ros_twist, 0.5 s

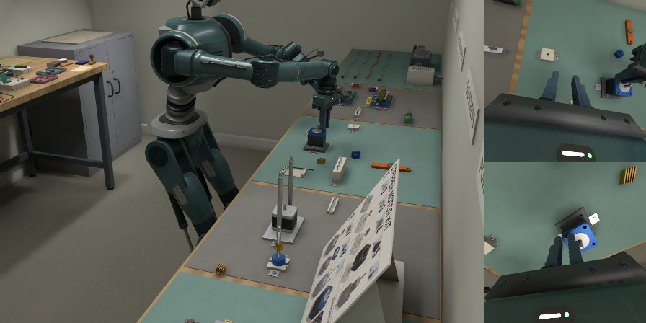R 511 20 83, 0 0 -100, -33 -94 0, 13. L 473 198 148, 67 -6 -74, -10 -100 0, 26. Base. Camera 820 -1769 714, -30 87 -40, 94 33 0

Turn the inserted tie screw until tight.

right_twist: {linear: {x: 0.000, y: 0.000, z: 0.000}, angular: {x: 0.00, y: 0.00, z: 2.07}}
right_gripper: {position: 0.013}
left_twist: {linear: {x: 0.000, y: 0.000, z: 0.000}, angular: {x: 0.00, y: 0.00, z: 0.00}}
left_gripper: {position: 0.026}
cmd_vel: {linear: {x: 0.000, y: 0.000}, angular: {z: 0.000}}
